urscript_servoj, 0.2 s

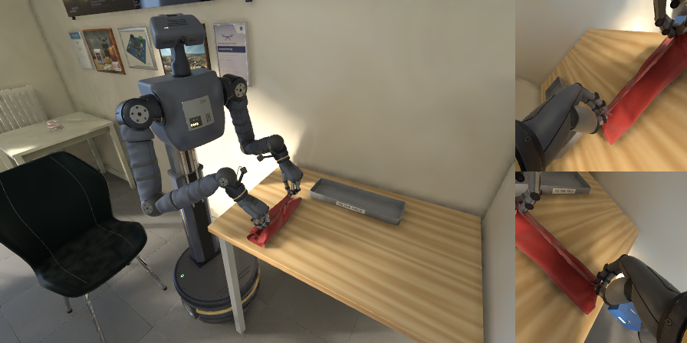R joints 14 12 -34 112 10 -80 16, 477 -44 73, -1 0 -100, 92 40 0, 0, tips 16 44 122, 23 57 125, 6 54 124, -10 43 56, -22 42 51. L joints -5 13 -10 126 7 -82 11, 435 187 71, 0 0 -100, -99 11 0, 0, tips 17 -44 122, 24 -57 125, 6 -54 124, -10 -43 56, -22 -42 51. Torso joints 810. Base. Camera 1004 -524 734, -63 58 -52, 70 71 -6
servoj([0.2506, 0.2121, -0.6003, 1.9542, 0.1711, -1.4046, 0.2800]) # right
rq_move(255) # right
set_thumb([0.016, 0.044, 0.122]) # right
set_index([0.023, 0.057, 0.125]) # right
set_middle([0.006, 0.054, 0.124]) # right
set_ring([-0.010, 0.043, 0.056]) # right
set_little([-0.022, 0.042, 0.051]) # right
servoj([-0.0831, 0.2356, -0.1830, 2.1996, 0.1150, -1.4288, 0.1904]) # left
rq_move(255) # left
set_thumb([0.017, -0.044, 0.122]) # left
set_index([0.024, -0.057, 0.125]) # left
set_middle([0.006, -0.054, 0.124]) # left
set_ring([-0.010, -0.043, 0.056]) # left
set_little([-0.022, -0.042, 0.051]) # left
set_torso([0.810])
set_base([0.000, 0.000, 0.0000])

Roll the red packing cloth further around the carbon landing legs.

servoj([0.2725, 0.2236, -0.6097, 1.8903, 0.1886, -1.3491, 0.2770]) # right
rq_move(254) # right
set_thumb([0.016, 0.051, 0.119]) # right
set_index([0.022, 0.052, 0.123]) # right
set_middle([0.005, 0.050, 0.122]) # right
set_little([-0.021, 0.042, 0.051]) # right
servoj([-0.0660, 0.2393, -0.1743, 2.1433, 0.1297, -1.3900, 0.1786]) # left
rq_move(253) # left
set_thumb([0.017, -0.050, 0.120]) # left
set_index([0.022, -0.051, 0.123]) # left
set_middle([0.006, -0.052, 0.123]) # left
set_little([-0.021, -0.042, 0.051]) # left
set_base([0.000, 0.000, 0.0005])
